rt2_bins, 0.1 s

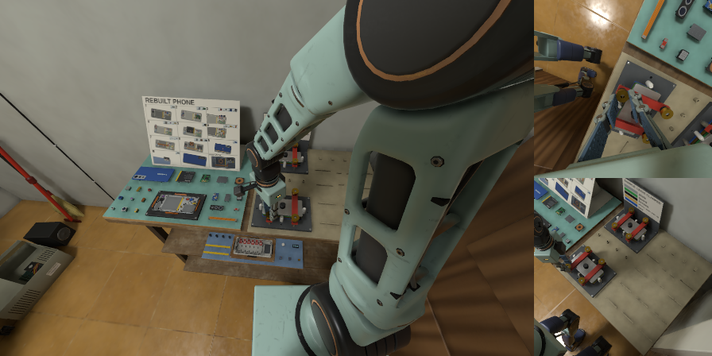R 334 124 78, 4 -6 -100, 82 57 0, 25. Base. Head 0 49. Camera -2 135 638, 66 0 -75, 0 -100 0

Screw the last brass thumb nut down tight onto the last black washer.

0 128 128 128 128 128 82 218 128 128 128 128 128
